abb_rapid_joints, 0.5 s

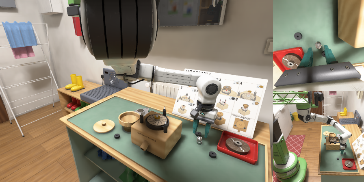R joints -45 66 102 97 -64 -82 -56, 768 -74 73, 0 0 -100, 1 100 0, 40. Torso joints 427. Camera 149 -194 516, 73 57 -38, 61 -79 -3
MoveAbsJ [-45.2,66.2,101.7,97.4,-63.7,-81.7,-56.3], vmax, fine, tool0;
g_MoveTo 39.6;
Set_torso [427.0];

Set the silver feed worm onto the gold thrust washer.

MoveAbsJ [-45.3,64.8,102.6,95.9,-62.3,-80.4,-55.4], vmax, fine, tool0;
